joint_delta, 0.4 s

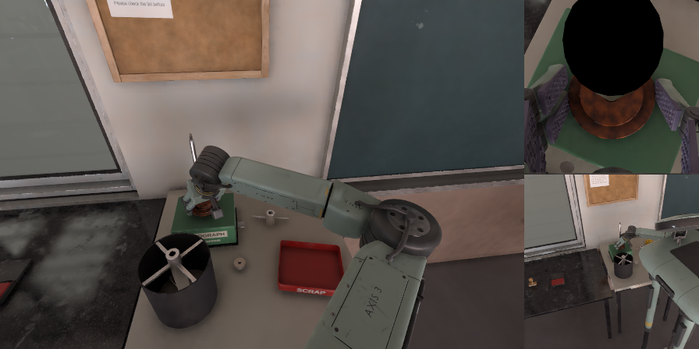R joints 63 92 -86 113 -108 66 -139, 812 -22 115, 54 12 -84, 22 -98 0, 79. Torso joints 610. Base. Camera 242 -26 614, 77 -24 -59, -30 -95 0

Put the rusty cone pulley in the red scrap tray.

R498548588483579555476487 B500500500
